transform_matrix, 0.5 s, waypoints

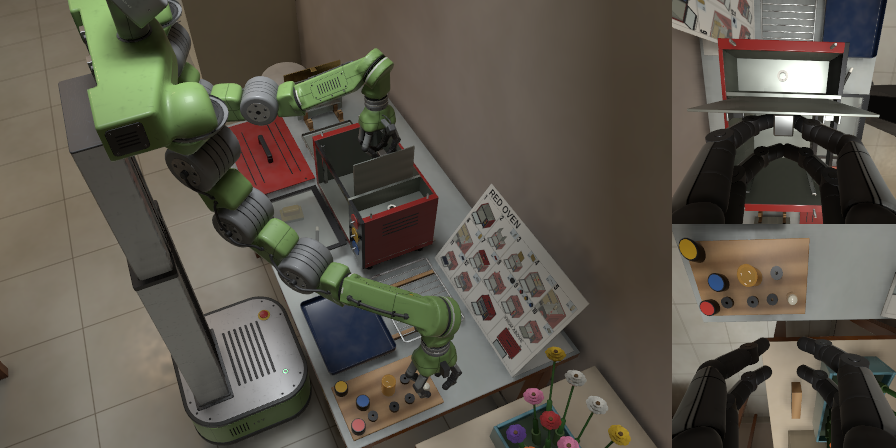R 407 -632 176, 0 -11 -99, 100 0 0, 30, tips 18 -23 147, 18 23 147, -18 23 146, -18 -23 147. L 541 -49 337, 0 -12 -99, -100 0 0, 13, tips 18 14 145, 18 -15 145, -18 -5 142, -18 5 142. Base. Camera 39 -1101 1442, 21 60 -77, 92 -38 -5
right matrix: -0.003 1.000 -0.004 0.407 0.994 0.003 -0.105 -0.632 -0.105 -0.004 -0.994 0.176; gripper: 0.030; thumb: 0.018 -0.023 0.147; index: 0.018 0.023 0.147; middle: -0.018 0.023 0.146; ring: -0.018 -0.023 0.147
left matrix: 0.004 -1.000 0.001 0.541 -0.992 -0.004 -0.123 -0.049 0.123 0.000 -0.992 0.337; gripper: 0.013; thumb: 0.018 0.014 0.145; index: 0.018 -0.015 0.145; middle: -0.018 -0.005 0.142; ring: -0.018 0.005 0.142
base: 0.000 0.000 0.000

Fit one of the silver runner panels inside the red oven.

right matrix: -0.003 1.000 -0.004 0.407 0.994 0.003 -0.106 -0.632 -0.106 -0.004 -0.994 0.176; thumb: 0.018 -0.024 0.146; middle: -0.018 0.022 0.147
left matrix: 0.004 -1.000 -0.002 0.541 -0.992 -0.004 -0.123 -0.049 0.123 0.002 -0.992 0.253; gripper: 0.000; thumb: 0.018 -0.016 0.128; index: 0.018 0.026 0.118; middle: -0.018 0.025 0.121; ring: -0.018 -0.025 0.121
base: -0.001 0.000 0.001
